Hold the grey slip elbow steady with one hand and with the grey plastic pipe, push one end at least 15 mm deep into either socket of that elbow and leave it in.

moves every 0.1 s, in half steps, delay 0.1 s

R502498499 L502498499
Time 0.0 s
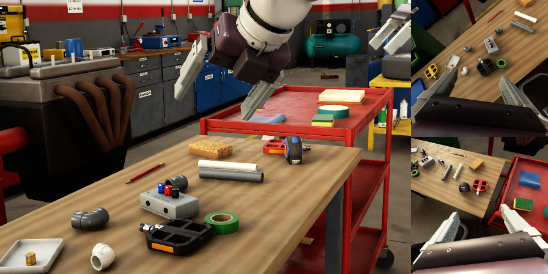C513 R615528590432573502495492600094e653420571 L502534429455574550589536527094e553429414

B502503504
B508511513
B515521526
B522531539
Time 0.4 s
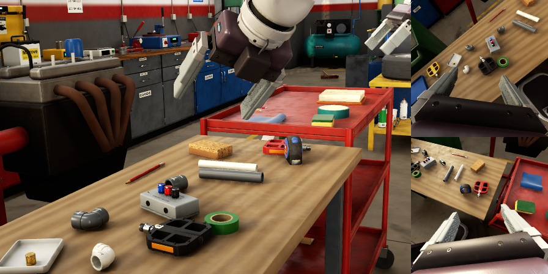C513 R607529588431573499491493599094e644420569 L500533422452573548588537531094e551429408

L487508495 B528540550
B532547557
R496500498 B535551562
B536552565
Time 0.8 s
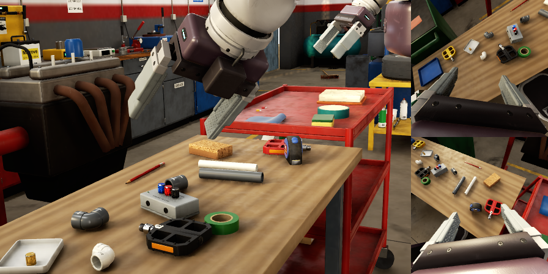C513 R565529571433573488475492596094e606420560 L487534391445574540582536545094e540429386

B535552564
B532549560
B529543553
B524535544
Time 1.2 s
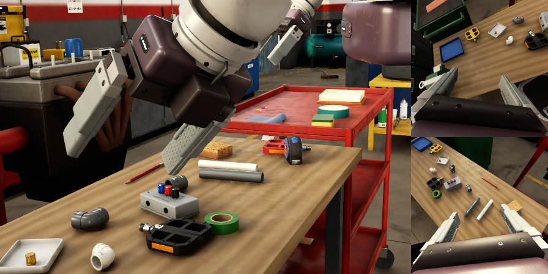C513 R525529546437574477458492590094e568420544 L480535355439574530573536559094e534429360

B518525532
B511514519
hold
hold
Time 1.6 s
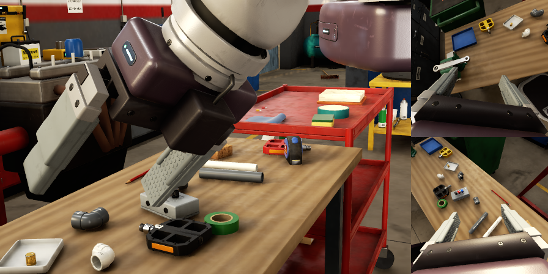C513 R512528536438574473452492587094e555420536 L480535342437574526569536563094e533429351

hold
hold
hold
hold
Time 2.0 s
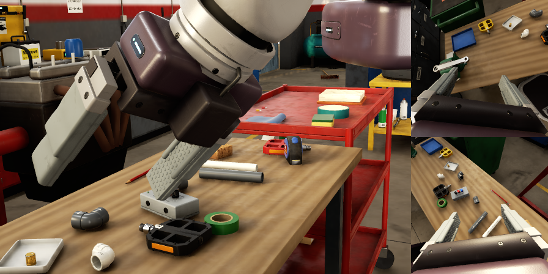C513 R512529537438573472452492588094e555420536 L480534343437574526569536563094e533429351

hold
hold
hold
hold
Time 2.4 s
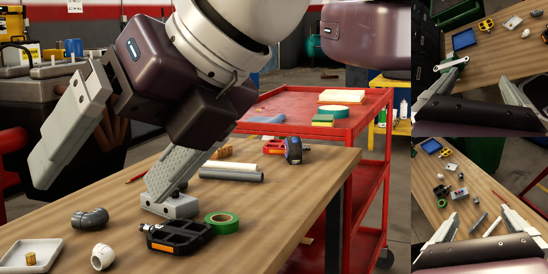C513 R512529537438573473452492588094e555420536 L480534343437574526569536563094e533429351

R500510497499506498486 L498504514500498497488
R501524494499512496472 L490510531500496493476
R501544492500520493500 L483518559499494488500
R502560489498530490486 L479524581498492484488
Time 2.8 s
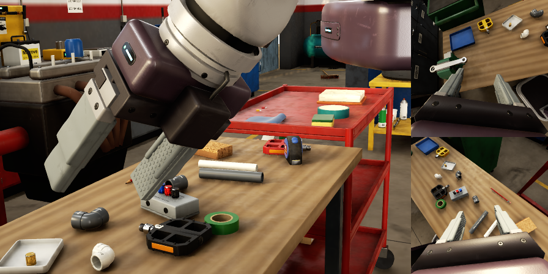C513 R512534535438575477460494591066e553423537 L478537349440577524568533565070e530429356

R504572488498534487500 L476528595499492481500
R505574489500536486500 L476528598499492481500
R505574487500536486500 L476528598500490483500
R507574485500536486500 L475528596500490483500
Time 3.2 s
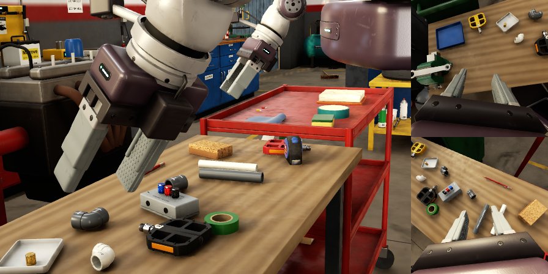C513 R512550533441580491484499599052e547435538 L472543370450584519568524569058e522429370

R505574487500538486500 L474528599501490484500
R505574489500538486500 L474528599501490484500
R503574490500536486500 L473528597501488487500
R503574493500536486500 L471528598502488489500
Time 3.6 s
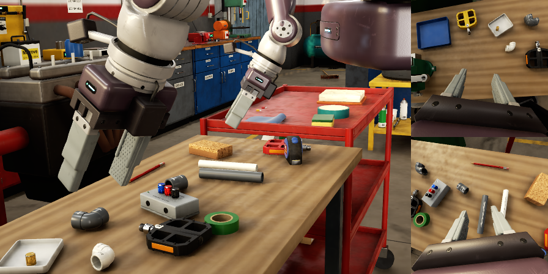C513 R512566531449586505511501599052e537449535 L466550391459590515564517575058e515433386

R498572497501536487500 L473526600504490492500
R493564500501532487500 L471526598504490495500
R494542502500522493500 L471526598504490495500
R498520501500514497500 L471526601505490497500
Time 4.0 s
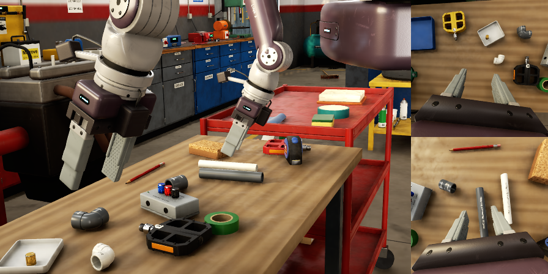C513 R511580531458590514533501595052e527460530 L460556413463592513559512580058e510440400

R500506500 L471526601506490498500
L471524598507490500500
L469524598508490501500
L467526599508490501500
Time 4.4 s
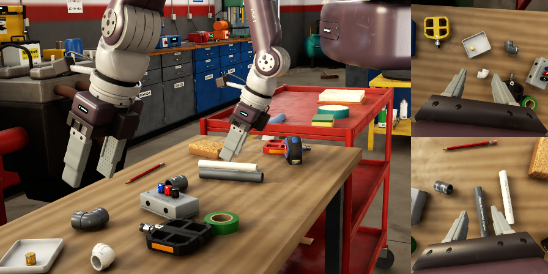C513 R511581531459590515535500594052e530461526 L454562434464592514552508585058e508449413

L465528600508490504500
L465530600509490506500e495560552
L466532595509490506500
R503498498 L465538589510490508500
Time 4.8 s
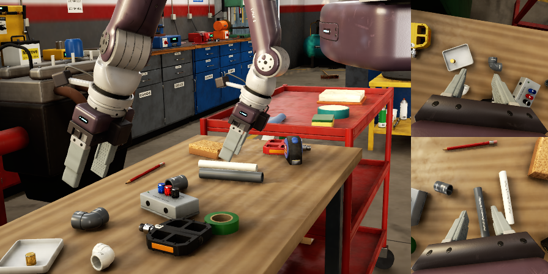C513 R511581531459590516535500594052e531460525 L447569456461591515545505589058e506461425

L463548573512490506500
L468554552512492506500
L478540528
L487518509503498505500
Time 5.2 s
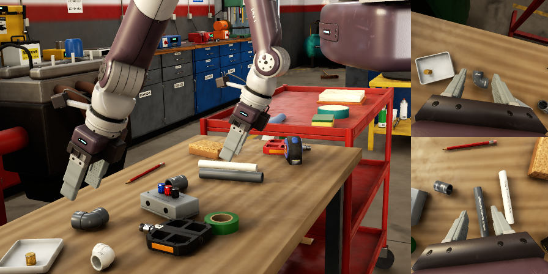C513 R511581531459590516535500594052e531460525 L440580468457588518540501592058e504477431

L494504499
hold
hold
hold
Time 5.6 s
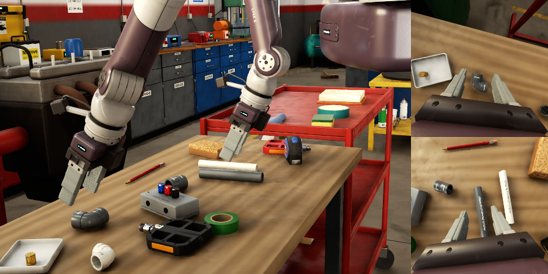C513 R511581531459590516535500594052e531460525 L440580468456588519540501592058e504479431

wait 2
Re513496484 L502496496
R502496496
L502496496
hold
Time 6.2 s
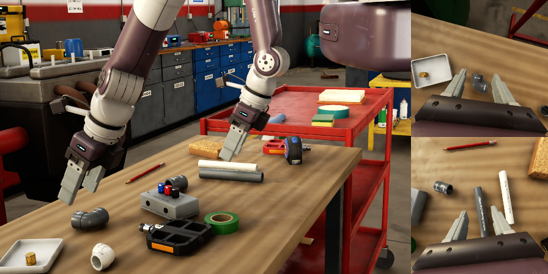C513 R511581531459590516535500594052e532460524 L440580468456588519540500592058e505478431

hold
hold
R496510501 L497512500
R489522505 L493526500
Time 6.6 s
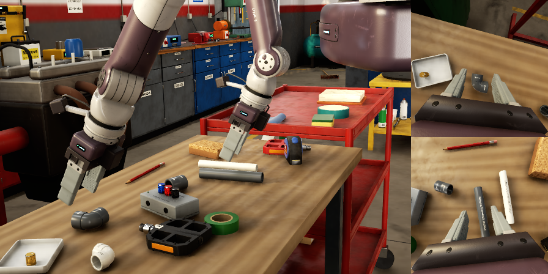C513 R510581531459590516535500594052e531461524 L439581468456588519540501592058e504479431

R486536508 L490540500
R486544508 L490548500
R492542503 L493544500
R497530500 L496530501
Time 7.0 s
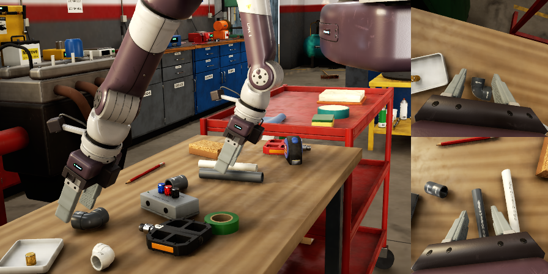C513 R507591533459590515535500594052e529470525 L437591469456588519540501592058e502489432

R500518497 L499516498
R500508497 L500510497
Re511504488
R502500499
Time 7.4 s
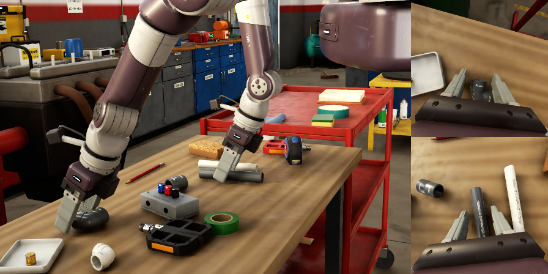C513 R507594533459590515535500594052e530473524 L436594469456588519540500592058e502492432

R502498499
R502498499500500500460 L503498498501500502460
R502498499500500500460 L502498499500500500460
R500498497500500500460 L502498499500500500460
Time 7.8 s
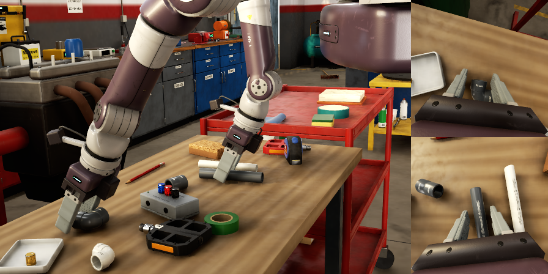C513 R507594533459590515535500594024e531473524 L436594469455587519540500592032e502492432

R500498497500500500476 L503500498500500500490
L503498498502500499490
L503498498502500499490
hold
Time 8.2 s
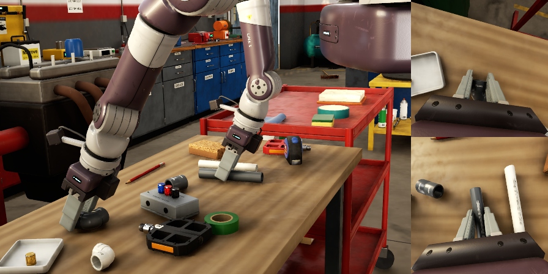C513 R507594533459590515535500594024e531473524 L437594469456588519540500592032e501492432

L502498499
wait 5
L503498498
hold
hold
R503482498
R500464497500498500500
R494442495500490500500
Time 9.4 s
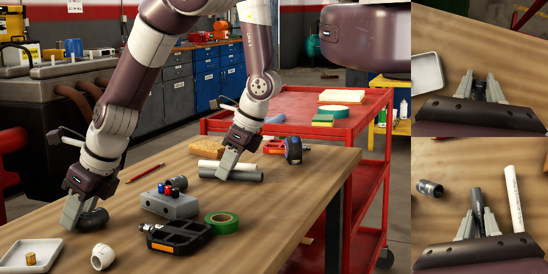C513 R507591533459590515535500594024e531469524 L437594469456588519540500592032e501492432

R485428489500480500500
R472436481500470500500
R458454476500464500500
R453474475498462501500
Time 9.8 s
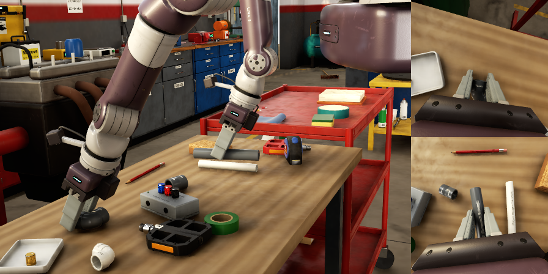C513 R502578530457590509519499598024e530457521 L437594469456588519540500592032e501492432

R453486472497462500500
R456494472498462501500
R456496472498462501500
R459496473498462501500
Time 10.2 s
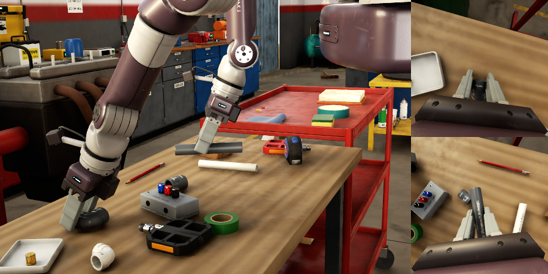C513 R492576525456590497492500600024e525456521 L437594469456588519540500592032e501492432

R460496474500462500500
R460496474500462500500
R460498474498462501500
R461498476498462501500
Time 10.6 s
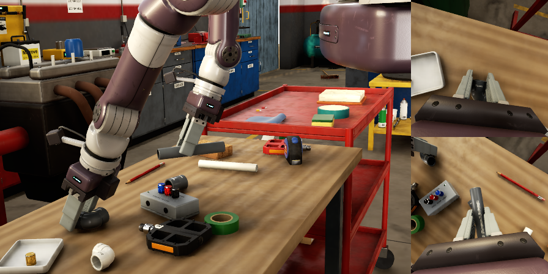C513 R483575520460590485464500593024e518456521 L437594469456588519540500592032e501492432

R463496475498464501500
R463496475500464503500
R462496473500464503500
R460496474500464500500
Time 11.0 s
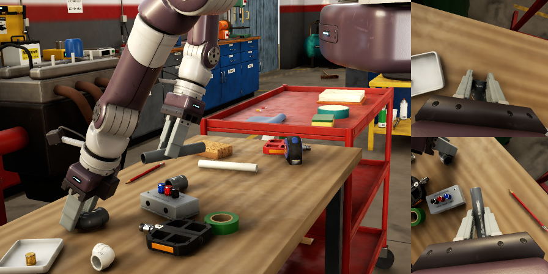C513 R474575515465590474440500580024e511458520 L437594469456588519540500592032e501492432

R460496474500462500500
R458500471498462501500
R456506470498464501500
R457520467501464502500
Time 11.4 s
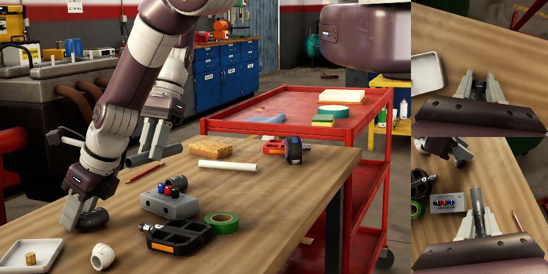C513 R465576510474590465420501560024e505462517 L436594469456588519540500592032e501492432

R459534463501464502500
R469552463500474503500
R480562468500486503500
R490552475
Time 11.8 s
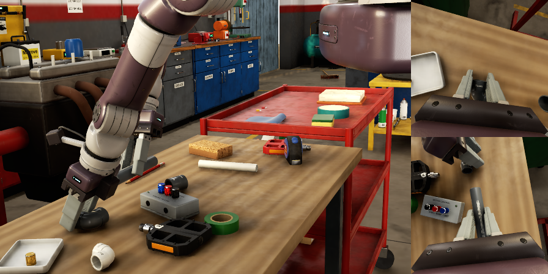C513 R457585502483590460409501541024e500476513 L436594469456588519540500592032e501492432

R496534483
R500518490
R501508494500500500500
hold
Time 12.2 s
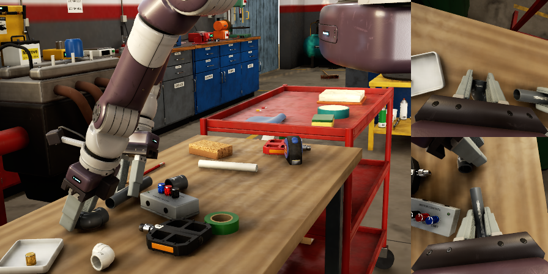C513 R455592500482590460408500540024e500482511 L436594469456588519540500592032e501492432

R499498496
R502498496
hold
hold
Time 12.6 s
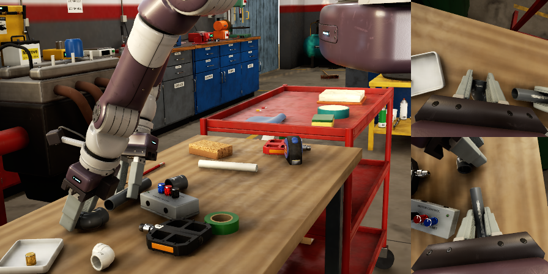C513 R455592499482590460408500540024e500482511 L436594469456588519540500592032e501492432

hold
R504496488
R504496475
R505496465
R504496458
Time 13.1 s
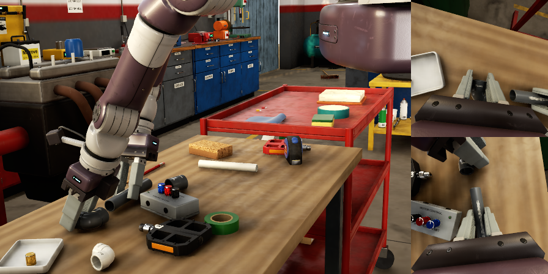C513 R455592496482590460408500540024e499481508 L436594469456588519540500592032e501492432

R499498457
R492498461500498500500
R492498471
R496498481
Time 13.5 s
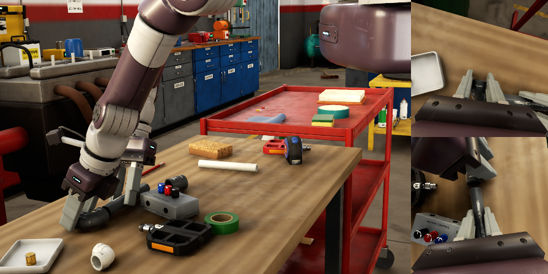C513 R454592488483590460408500539024e498481503 L436594469456588519540500592032e501492432

R497496485 L503498500501496502500
R498496487 L503498500501494502500
R497496482498500501500 L504498502501494502500
R497494482496502501500 L502498503501494502500
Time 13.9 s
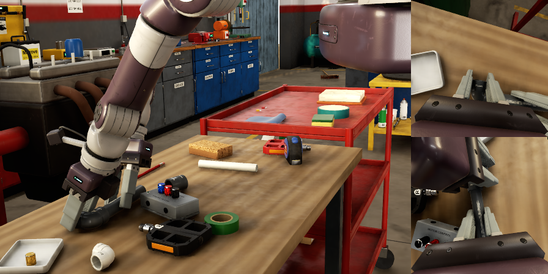C513 R453592485483590460408500540024e497481501 L437594469455587519538500593032e503493431

R496494483
R494494485 L503498505502496499500
R492494486497500502500
R494494487 L505498507503496500500
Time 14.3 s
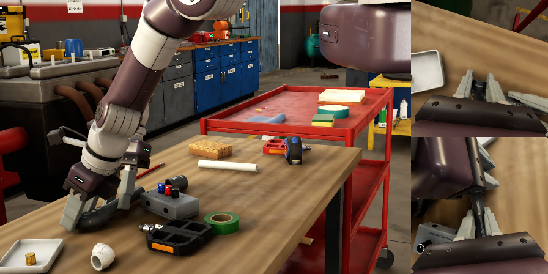C513 R453592483483590460408501540024e497481500 L436594468455588517536500593032e503493432

hold
L507498507504496499500
hold
hold
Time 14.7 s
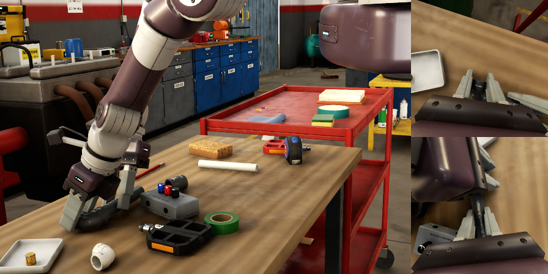C513 R453592483483590460409501540024e497480500 L436594468454587517535500594032e504494431

R487496492495486503500
R483496493495476503500 L507498507502496499500
R491496491495494503500
R501496487495516503500 L507498510
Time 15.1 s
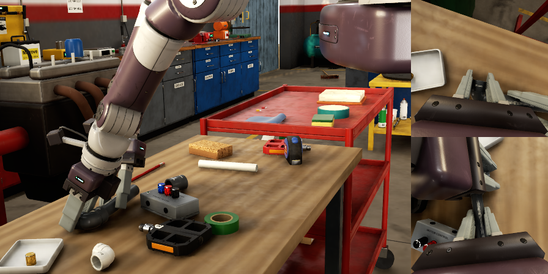C513 R451592484486590458406501533024e497482500 L436594468454587516534501594032e504494431

R496496488497504502500 L509498509504498499500
R490496490497482502500 L507498507
R493496490497496502500
R501498487495516503500
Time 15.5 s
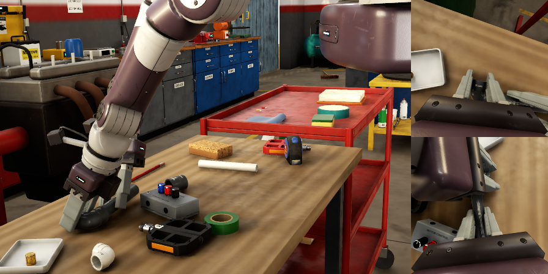C513 R451592483486590458406501533024e497482500 L436594468454587516533501594032e504494431

R496496488497504502500
R489496491497484502500
R495496489497496502500
R502498486497516502500
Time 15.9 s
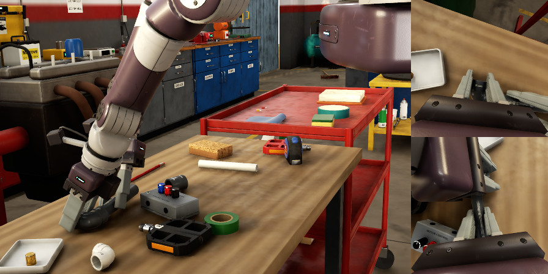C513 R451592483486590458406501533024e497482500 L436594468454587516533501594032e504494431

R496496488497502502500
R489496491497484502500
R493496490497496502500
R501498487497516502500
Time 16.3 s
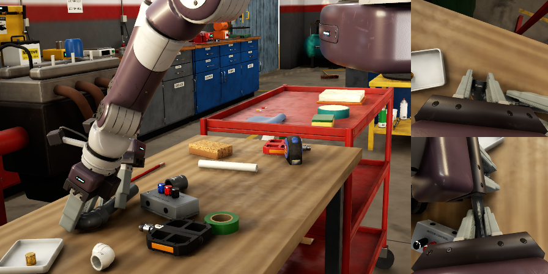C513 R451591483486590458406501533024e497482500 L436594468454587516533501594032e504494431

R498498487497504502500
R490496490497484502500
R493498490497496502500
R501498487497514502500
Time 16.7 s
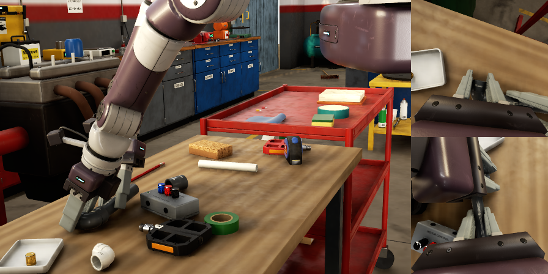C513 R451591483486590458406500533024e497482500 L436594468454587516533501594032e504495431

R496498488497504502500
R490496490498484501500
R495496489498496501500
R502498486497516502500
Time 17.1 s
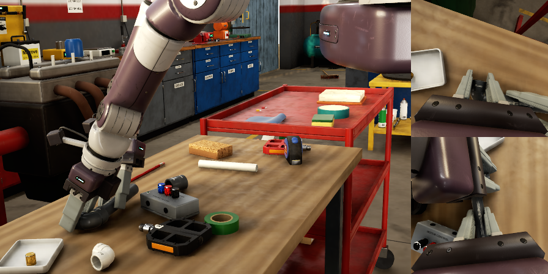C513 R451591483486590459406501533024e497482500 L436594468454587516533501594032e504494431

R496498488497502502500
R489498491496484501500
R493498490497496502500
R502498486497518502500
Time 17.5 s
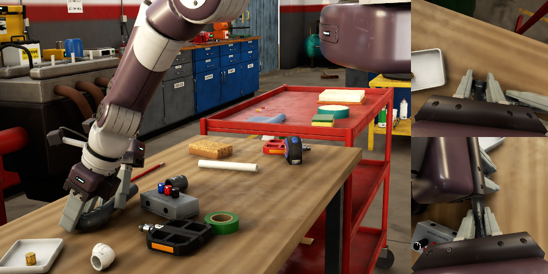C513 R451591483486590458406501533024e497482500 L436594468454587516533501594032e504495431

R504498488498518501500
hold
hold
R496498491
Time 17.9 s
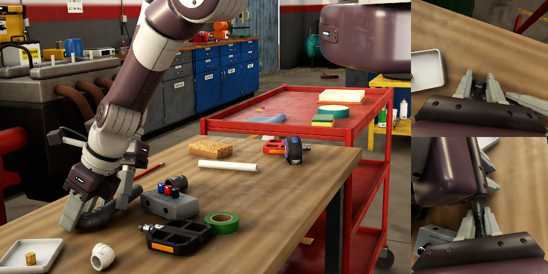C513 R452591482483590459408501540024e497481499 L436594468454587516534500594033e504494431

R494498492497500502500
R490498492497486502500 L507498507503496498500
R485498493497476502500 L507498507503494498500
R493498490497494502500
R502498486497516502500
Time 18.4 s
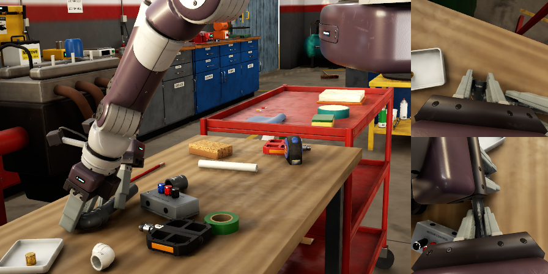C513 R451592483486590458405501533024e497483500 L436594468454588515531501595032e504495432

R498498487497504502500
R490496490498484501500
R493496490498496501500
R501498487497516502500
